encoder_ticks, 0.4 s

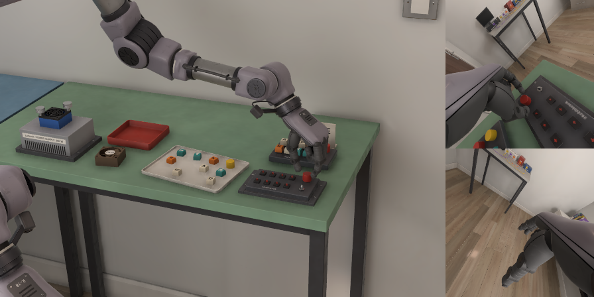R joints 21 22 82 23 -67 -3, 592 -425 190, 0 0 -100, 100 0 0, 96, tips 15 -12 123, 26 105 124, 5 106 125, -16 106 122, -40 102 103. L joints 10 22 71 30 -47 -14, 523 441 49, 0 0 -100, -100 6 0, 17, tips 15 -24 124, 22 -69 125, 5 -44 73, -11 -40 66, -27 -37 59. Torso joints 733. Base. Camera 1190 -923 860, -49 75 -45, 84 54 -3
2292,2296,2983,2307,1283,2013,96,15,-12,123,26,105,124,5,106,125,-16,106,122,-40,102,103,2167,2300,2860,2392,1515,1889,17,15,-24,124,22,-69,125,5,-44,73,-11,-40,66,-27,-37,59,733,0,0,2048

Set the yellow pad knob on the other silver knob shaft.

2292,2295,2984,2307,1283,2013,96,15,-12,123,26,105,124,5,106,125,-16,106,122,-40,102,103,2050,2341,3005,2395,1502,1958,17,15,-24,124,22,-69,125,5,-44,74,-11,-40,66,-27,-37,59,733,0,0,2048
